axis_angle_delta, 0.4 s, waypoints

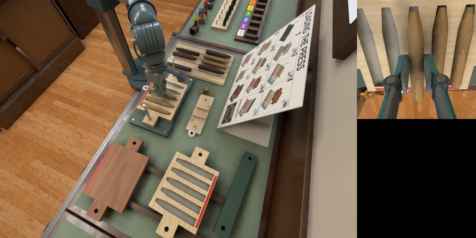R 624 -441 76, 0 0 -100, 23 -97 0, 18. Base. Camera 918 -696 580, -30 34 -89, 81 59 -4

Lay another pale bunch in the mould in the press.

position: -0.1 0.1 -0.6; rotation: -0.26 0.44 -0.86 0.5; gripper: 1.6
base: 0.0 0.0 0.0
